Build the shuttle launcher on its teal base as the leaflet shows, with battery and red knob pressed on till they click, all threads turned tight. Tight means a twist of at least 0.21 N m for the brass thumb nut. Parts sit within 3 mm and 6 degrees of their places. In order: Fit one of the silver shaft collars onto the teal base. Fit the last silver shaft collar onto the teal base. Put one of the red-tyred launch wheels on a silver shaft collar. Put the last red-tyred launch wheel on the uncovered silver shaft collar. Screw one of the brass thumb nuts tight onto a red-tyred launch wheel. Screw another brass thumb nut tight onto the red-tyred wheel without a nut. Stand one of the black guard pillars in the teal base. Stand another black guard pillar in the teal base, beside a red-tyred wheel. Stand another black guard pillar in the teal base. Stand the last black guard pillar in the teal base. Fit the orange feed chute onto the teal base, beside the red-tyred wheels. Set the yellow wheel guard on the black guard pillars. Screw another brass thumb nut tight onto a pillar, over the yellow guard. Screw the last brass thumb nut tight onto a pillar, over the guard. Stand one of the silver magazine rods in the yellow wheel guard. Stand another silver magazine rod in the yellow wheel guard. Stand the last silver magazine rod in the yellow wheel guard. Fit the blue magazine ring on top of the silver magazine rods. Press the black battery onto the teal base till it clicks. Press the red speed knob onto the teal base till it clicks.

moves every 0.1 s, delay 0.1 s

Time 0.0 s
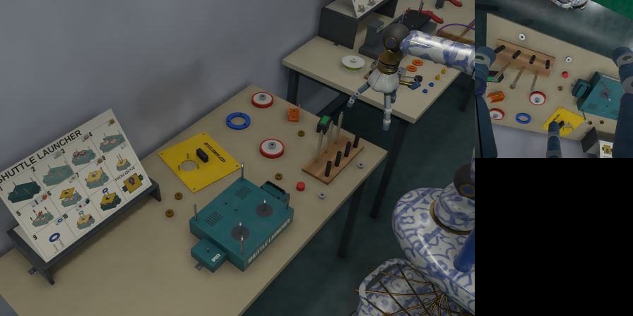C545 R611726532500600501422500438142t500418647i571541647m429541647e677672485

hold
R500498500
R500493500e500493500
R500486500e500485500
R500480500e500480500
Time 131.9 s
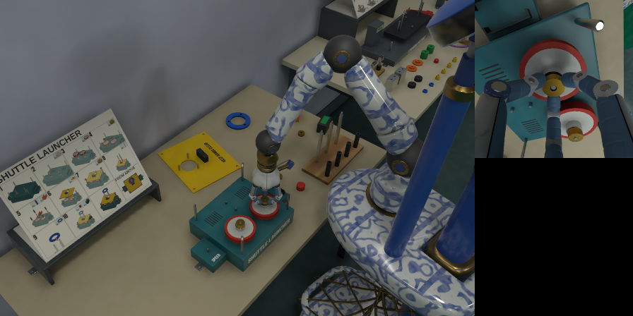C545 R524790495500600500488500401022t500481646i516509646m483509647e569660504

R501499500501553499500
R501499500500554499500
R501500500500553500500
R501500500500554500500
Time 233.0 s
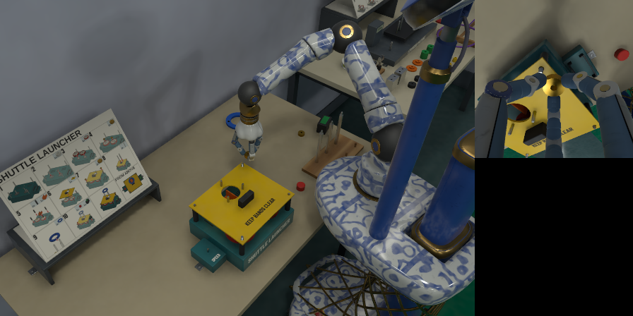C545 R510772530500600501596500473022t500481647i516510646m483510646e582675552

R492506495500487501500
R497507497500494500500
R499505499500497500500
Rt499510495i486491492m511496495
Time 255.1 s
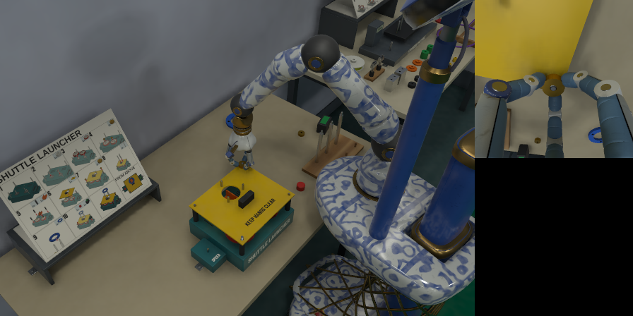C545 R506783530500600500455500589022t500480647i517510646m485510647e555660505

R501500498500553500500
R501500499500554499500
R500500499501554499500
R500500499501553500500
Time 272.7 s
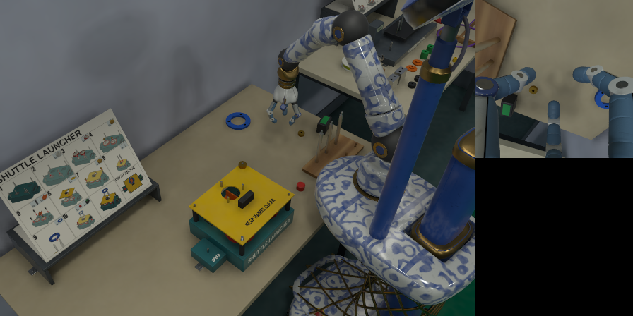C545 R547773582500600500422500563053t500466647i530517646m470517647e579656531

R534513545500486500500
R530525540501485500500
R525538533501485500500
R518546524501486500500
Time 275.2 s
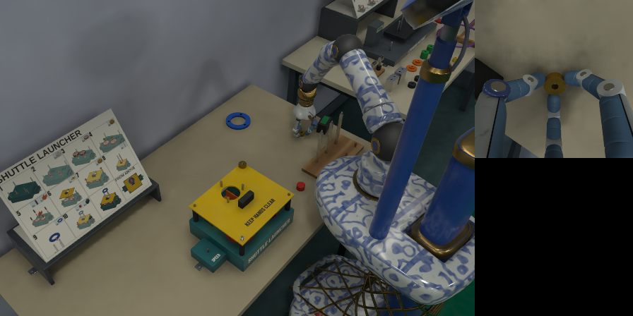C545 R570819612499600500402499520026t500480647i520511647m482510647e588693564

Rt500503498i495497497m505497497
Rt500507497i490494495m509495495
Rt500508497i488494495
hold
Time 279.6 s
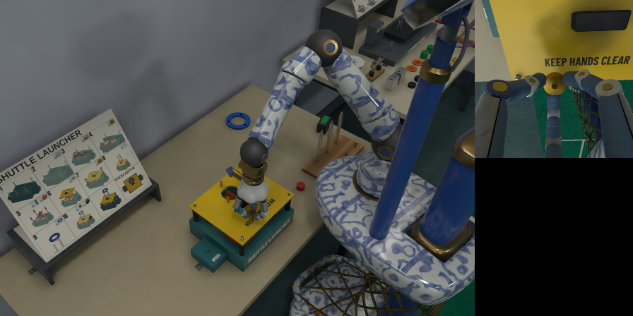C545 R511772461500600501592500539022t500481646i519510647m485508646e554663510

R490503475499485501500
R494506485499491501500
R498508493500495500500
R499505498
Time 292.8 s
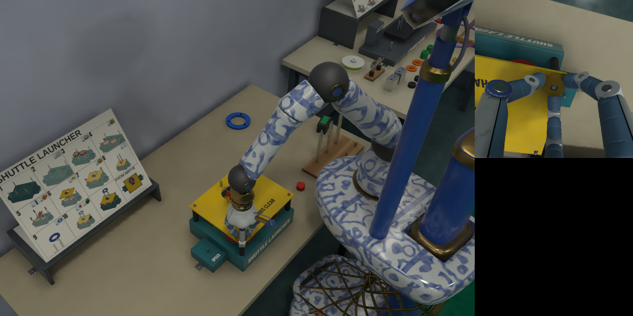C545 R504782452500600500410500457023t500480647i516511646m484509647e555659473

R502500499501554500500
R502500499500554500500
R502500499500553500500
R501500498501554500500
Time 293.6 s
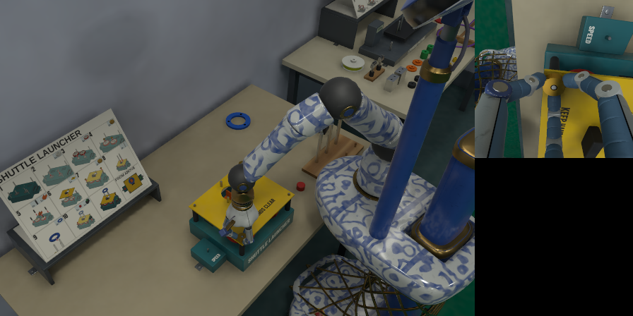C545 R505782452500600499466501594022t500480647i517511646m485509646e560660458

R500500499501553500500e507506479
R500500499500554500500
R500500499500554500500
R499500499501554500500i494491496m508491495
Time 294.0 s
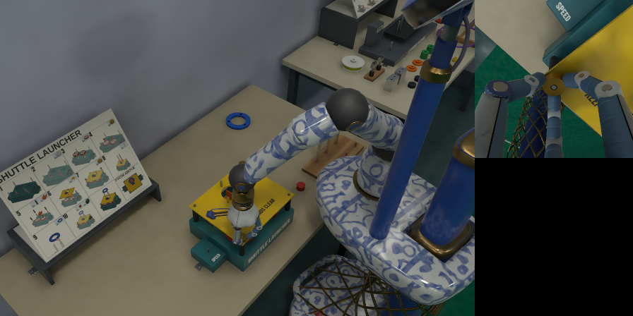C545 R505782451500600499547501588023t500480647i517511646m485509646e563662451

R500500499501553500500
R500500500500554500500
R499500501500554500500
R499500501501550499500e507514478
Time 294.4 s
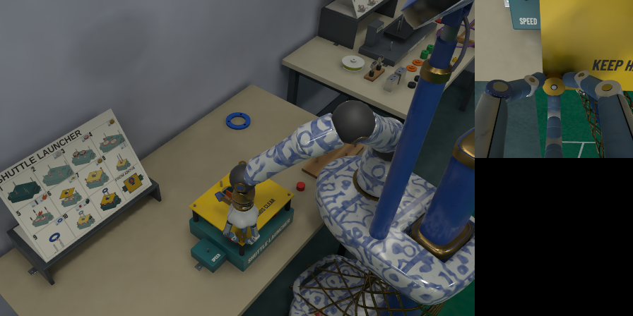C545 R505782451499600499597501524023t500480647i518511646m485509646e566665443

R500500501501530499500
R500500501500510500500
hold
R500500501
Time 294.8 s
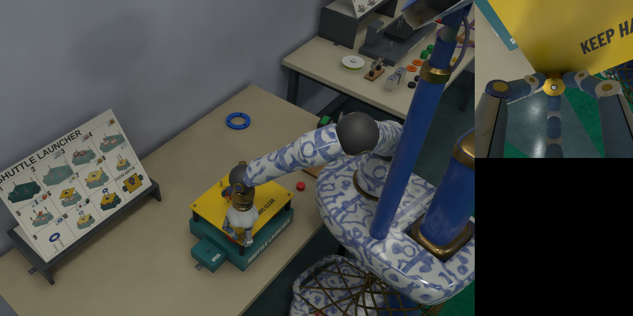C545 R505782451499600499599500486023t500480647i518511646m485509646e567669438

Rt500508497i495494497m506493496
R500500501501498500500t500503499i498498499m502498499
R500500501501493500500t500499500i501500500m499500500
R501500501500474500500t500499500i501500500m499501500
R501500501500455500500t500498500i502500500m498501500
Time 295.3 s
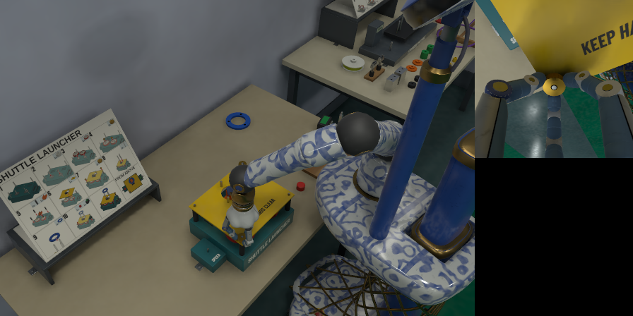C545 R505782451499600500600501496025t500479647i518512647m483510647e567668439

R501500500500446500500t500498500i502501500e495492514
R501500500500445500500t500494500i505503500m495503500
R500500500500446500500t500495499i504502500
R500500501500445500500i502501500
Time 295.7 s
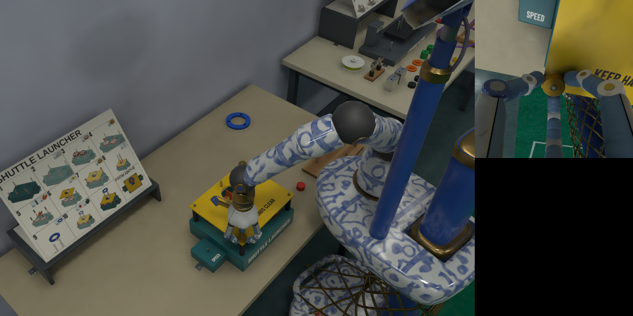C545 R505782451499600500578501562030t500476647i520512647m481511647e565665444

R500499501500445500500t500499499
R500499500500445500500
R500500500500446500500
R500500500499446500500
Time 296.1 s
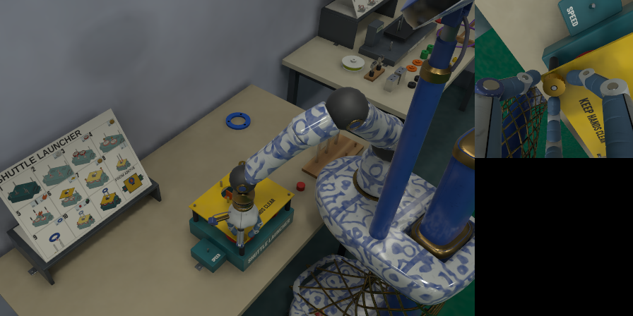C545 R505782451499600500504500600037t500473646i523513647m477513647e563662452

R500499500499446499500
R500499500500446500500
R500500500500445500500
R501500500499445500500e494499515
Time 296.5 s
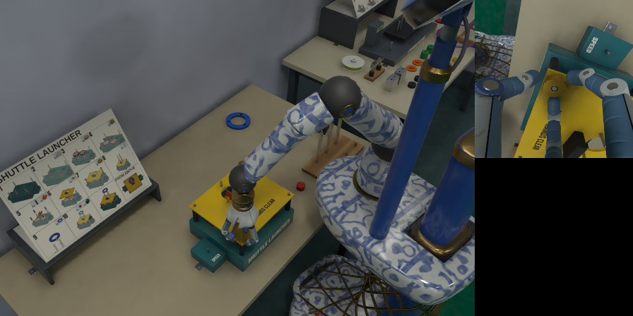C545 R505782451499600500428499570037t500473646i523513647m477513647e560660460

R500500501499446499500
R500500501500446499500
R500500500500445500500
R500499500499445500500
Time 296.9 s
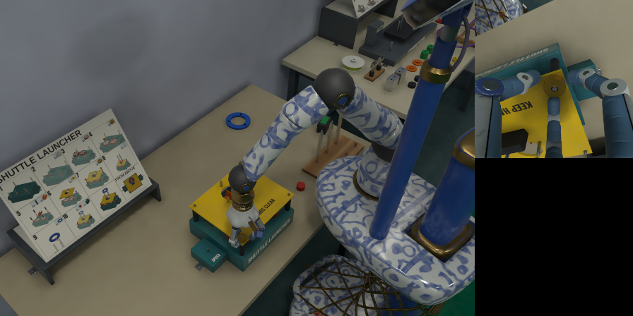C545 R505782452500600500400500492037t500473646i523513647m477513647e557659467

R501499500499446500500
R500500500499446500500
R500500500500446500500
R500500500500445500500
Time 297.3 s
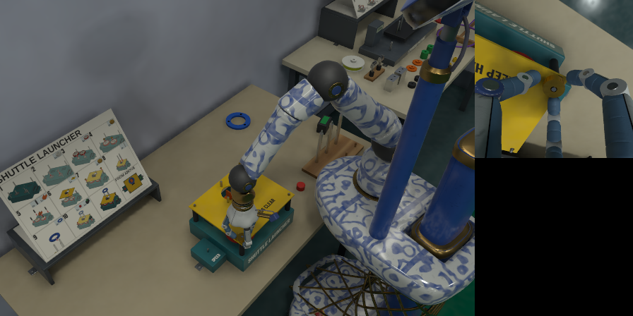C545 R505782451500600499440500420037t500473646i523513647m477513647e555660475

R500500500499446500500
R500499500499445500500e495503514
R500499500500446500500
R501500500500445500500
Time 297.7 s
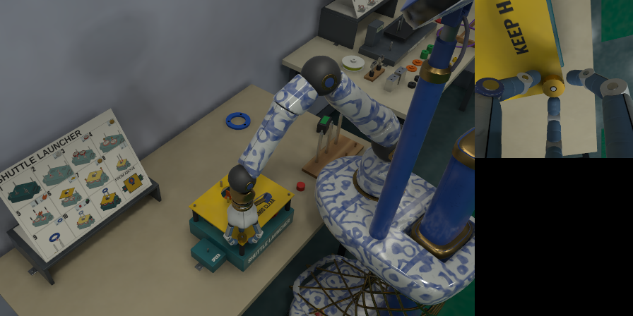C545 R505782452500600500520500402037t500473646i523513647m477513647e552661482

R500500500500445500500
R500500500499446500500
R500500500499446500500
R500500500500445500500
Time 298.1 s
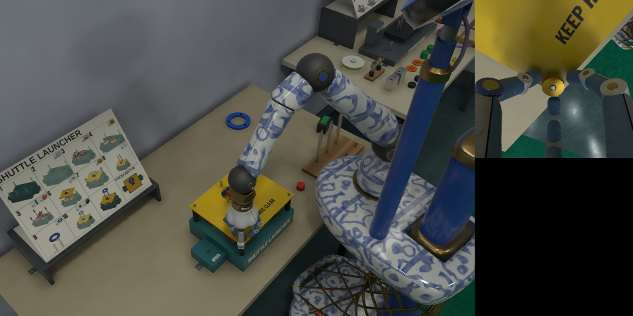C545 R505782451500600500587500450037t500473646i523513647m477513647e549663489

R500500500500445500500
R500500500499446500500
R501500500499446500500e496508515
R501500500499450500500
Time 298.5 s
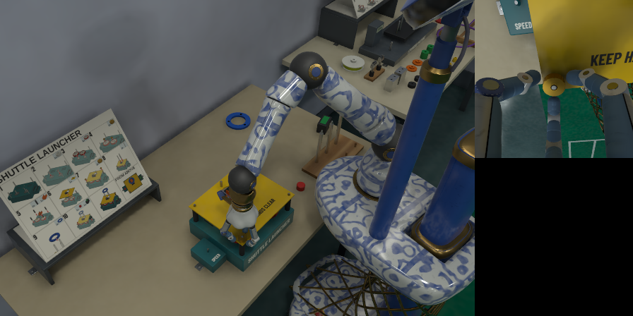C545 R505782451500600501594500533037t500473646i523513647m477513647e547667497

R500499500500469500500e496508514
R500499501500490500500
hold
hold
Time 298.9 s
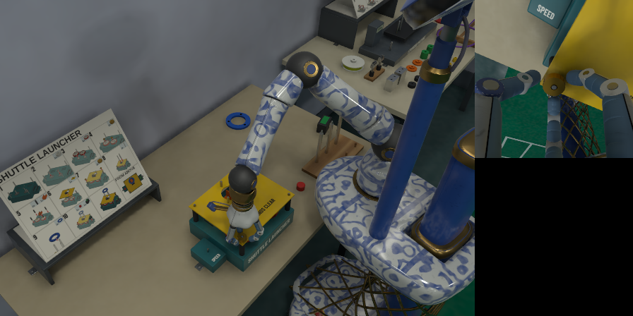C545 R505782452500600501568500573037t500473646i523513647m477513647e545670502

R500500500500501500500t500502500i498498500m503498500
R500500500500502500500t500504500i496497500m505497500
R500500500500503500500t500504500i496497500
R500500500500504500500t500504500i495498500m505497500
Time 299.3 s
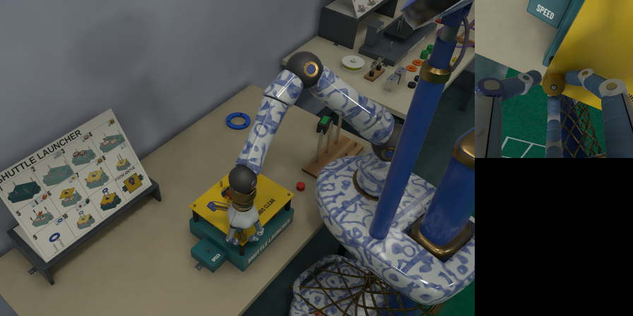C545 R505782451500600501569500572033t500475646i521512647m479512647e545670502

R500500500500507500500t500504500i495498500m505497500
R500500499500514500500t500504501i495498500m505497500
R500500499500531500500t500501500i498499499m502499499
R501500500500549500500t500503499i493496497m506496497
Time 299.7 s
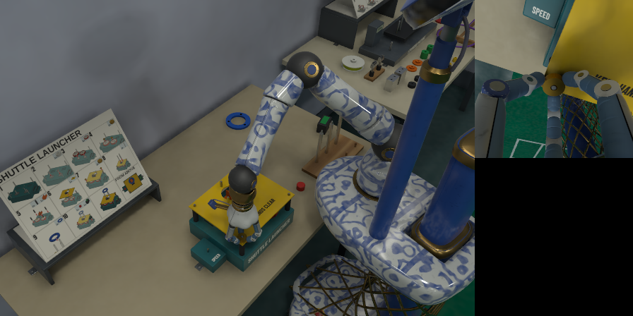C545 R505782451500600501578500563025t500479647i518510648m484510648e545670501

R501500500500556501500t500506496i489495494m509493494
R500500500500557501500t500508496i487494494m511492494
R500499500500557500500t500508496
R500499500500558499500i488495495m510494495
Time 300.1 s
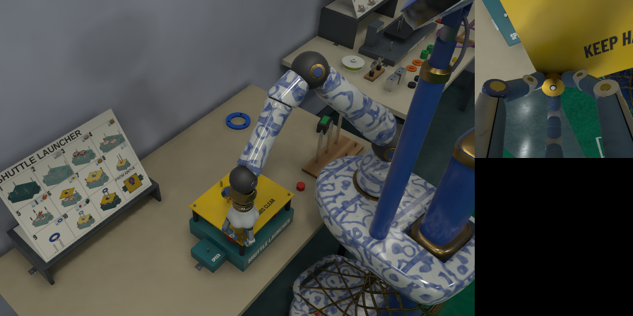C545 R505783451499600500599501487022t500479646i517509647m485509646e548665494

R500499500501558500500
R500499500501557500500i488496495
R500499500501557500500
R501499500500557500500
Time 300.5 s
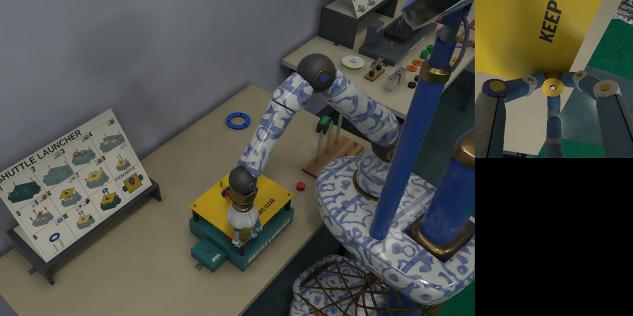C545 R505783451500600500552500415022t500479646i517509647m485509647e551662486

R501499500500557500500
R501499500501557499500e506496480
R501499500501557499500
R501500500501557500500
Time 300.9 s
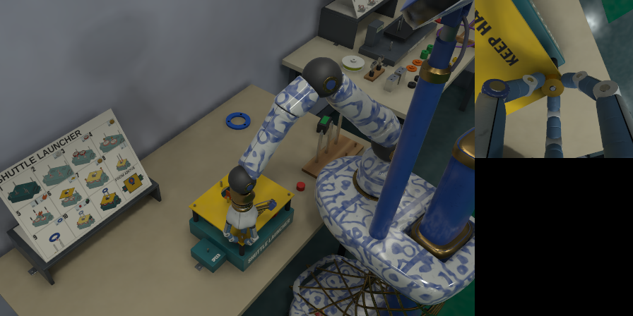C545 R505783451500600500467500406022t500479646i516509646m484509647e553660478

R502500500500557500500
R502500500500557500500i490495495m511492494
R502500500501558499500
R502500499501558499500
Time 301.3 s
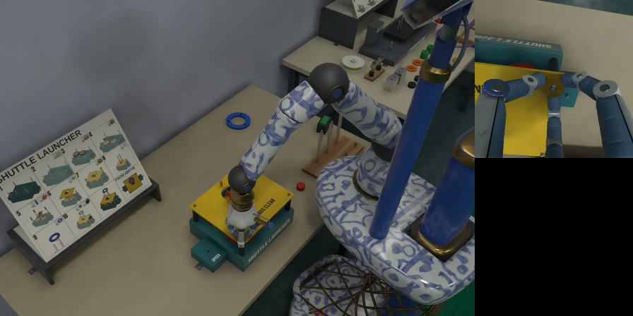C545 R504783451500600500403500476022t500480646i516509647m484510647e556660469

R502500499500557500500
R502500499500557500500
R501500499500557499500e507503480
R501500499500557499500
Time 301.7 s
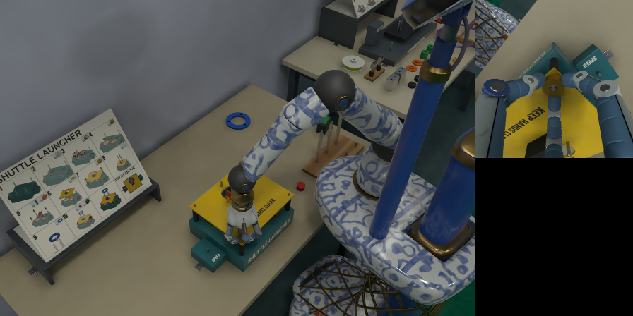C545 R505783452500600500414500551022t500480646i516510647m484510647e558660464

R501500499501558500500
R501500499501558500500
R501500499501557500500
R501500499500557500500
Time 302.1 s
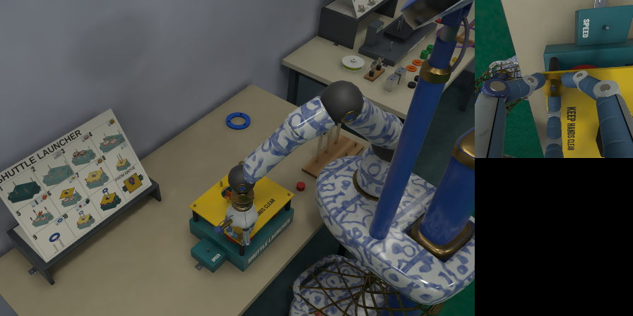C545 R505783452500600500486500599022t500480646i517509647m484510647e561661455

R501500499500557500500
R500500499501557500500i488495494m510491494
R500500499501557500500
R500500499500558500500
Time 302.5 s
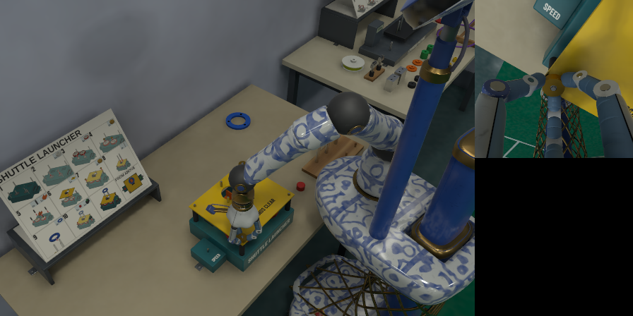C545 R505783452500600500567500574022t500480646i517509647m484510647e564664447

R500500499500557500500
R500500499500553500500e507514477
R500500499500533500500
hold
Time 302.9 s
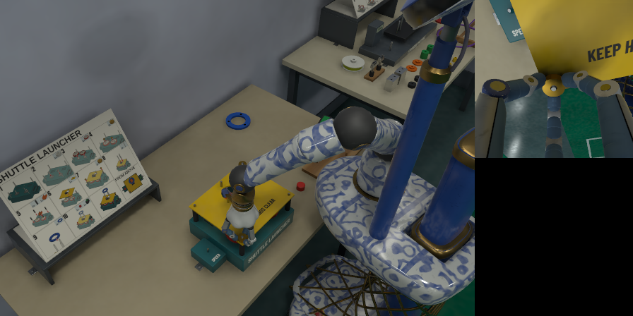C545 R505783451499600500600501498022t500480646i517509646m484510647e567668439

hold
hold
R500500500500498500500t500503499i494498498m505495498
R500500500500493500500t500501500i499500500m500500501
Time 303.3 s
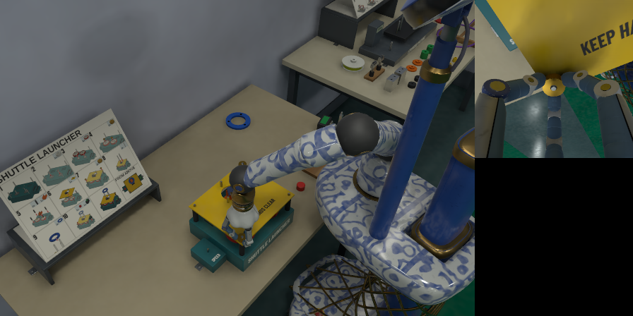C545 R505783451499600500599501487022t500480646i517509646m485510647e567669437

R500500500501474500500t500499500i501500500m499501500
R500500500501455499500t500498500i502500500m499501500
R500500500500446499500t500497500i502500500m498501499
R500500500500444500500i502500499m498502499
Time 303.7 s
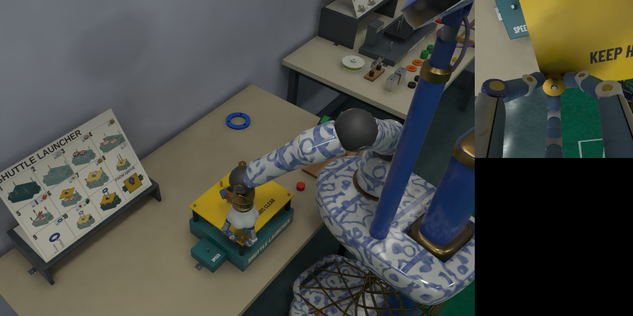C545 R505782451500600501597500524026t500478646i518511647m483511647e566667440

R500500500500444500500t500498500i504501500m497502500e495492515
R501500500500445500500
R500500500499446500500t500499500i503501500m496502500
R500500501499446499500t500499500
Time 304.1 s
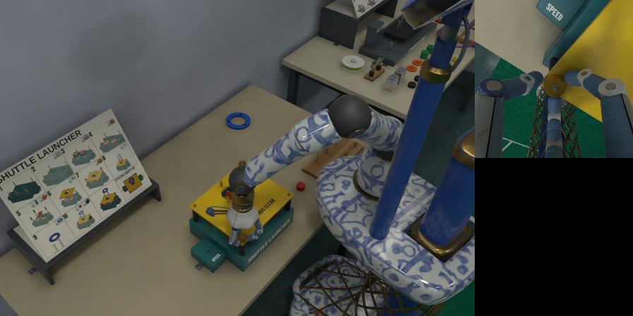C545 R505783451499600501545499589032t500476646i522512647m479512647e564664448

R500500501500445500500
R499500502500445500500m502504499
R498499503499445500500m506510500
R497499504499445500500m508515500
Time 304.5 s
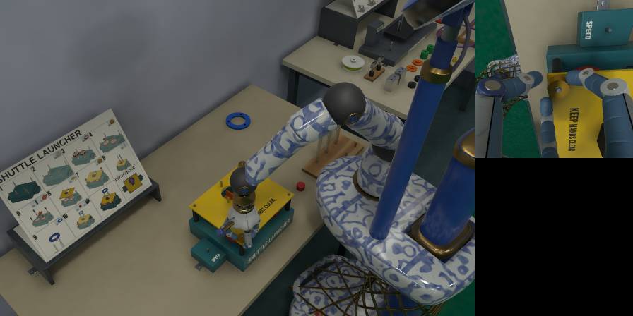C545 R506783450500600500463499593037t500475646i522513646m471502646e561661456

R500500501500445500500m502503500
R501500499500446500500t500499500m500499500e495499513
R501500500499446500500i500501500
R500500501499446500500
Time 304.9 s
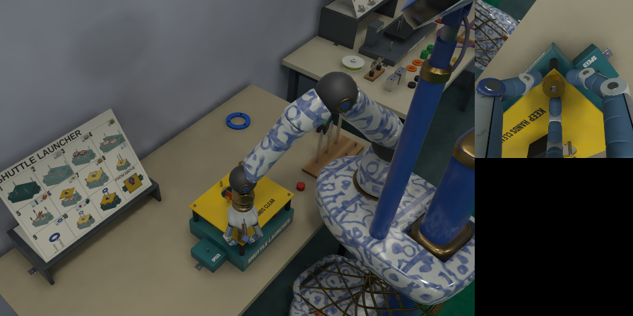C545 R505783451499600500406499533036t500475646i523512646m477515646e558660463

R500500501500445500500
R500500500500445500500
R500500500500446499500
R500500500500445499500
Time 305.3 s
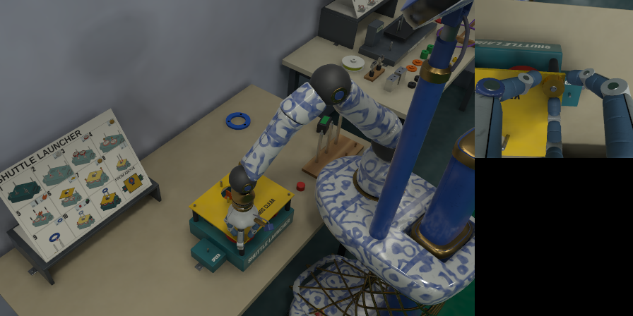C545 R505783451499600499412499452037t500474646i523513646m477514646e556659471

R500500500499445500500
R500500500499446500500
R500499500499446500500e495503513
R500499500500445500500
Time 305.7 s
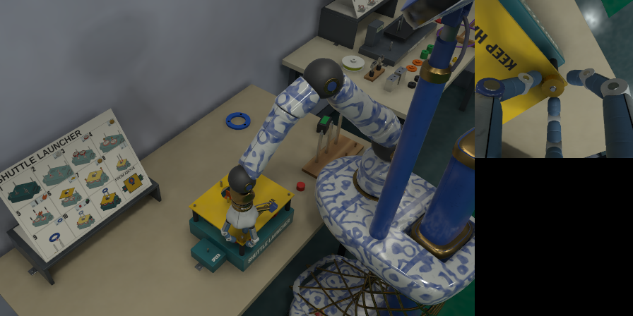C545 R505783451500600500478500402037t500474646i523513646m477514646e553661479

R501500500500446500500
R501500500499446500500
R500500500499445500500
R500500500500446500500
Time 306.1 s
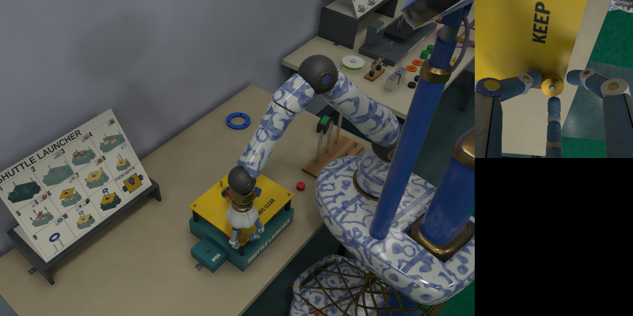C545 R505783451501600500559500419037t500474646i523513646m477514646e550662486

R500500500500446500500
R500500500499446500500
R500500500499446500500
R500499500499446500500
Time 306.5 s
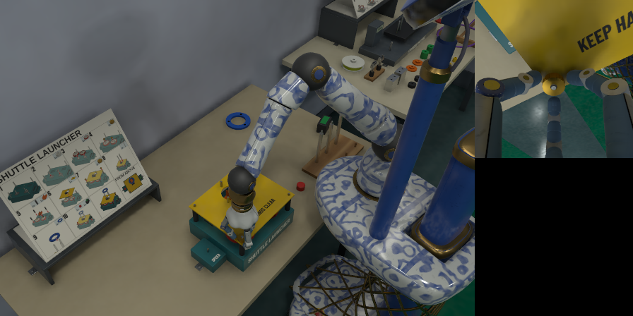C545 R505783451501600501600500491037t500474646i523513646m477514646e548666493

R501499500499445500500
R501500501499449500500
R500500501500469500500
R500500500500490500500
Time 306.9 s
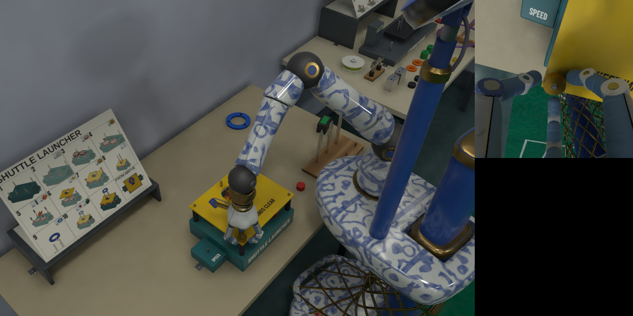C545 R505782451500600500574500567037t500474646i523513646m477514646e545670501

R500500499
hold
Rt500502500i498499500m502499500
R500500500500502500500t500504500i496498500m503497500
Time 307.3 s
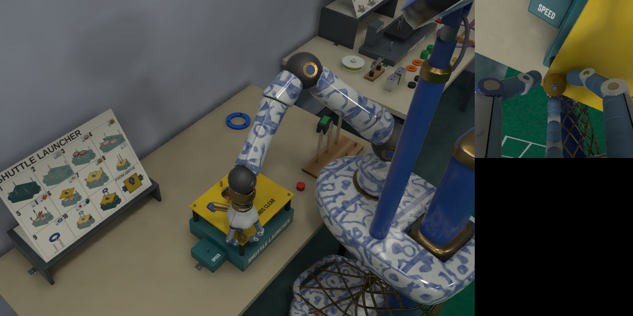C545 R505783451500600501568499573036t500474646i523513646m477514646e545671502

R500500500500503500500m504497500
R500499500500503500500t500504500i496498500m504498500
R500499500500503500500t500504500i496498500m504498500
R500500500500507501500t500504500i496497500m504498500
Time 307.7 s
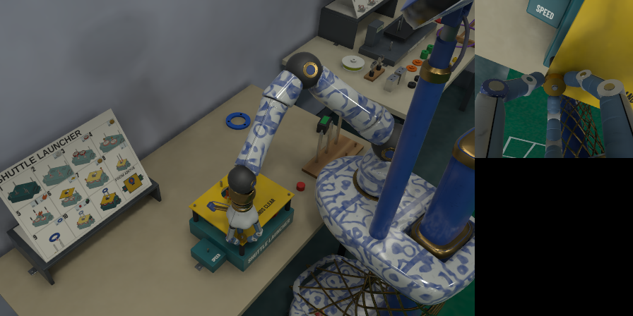C545 R505782451500600501571499571028t500479646i519511647m481511646e545670502

R500500500500514501500t500502500i501500500m504498500
R501500500500530500500t500502499i495497498m504497498
R501500500500546500500t500508496i486493493m511493494
R500500501501552500500t500514493i479489489m517489490
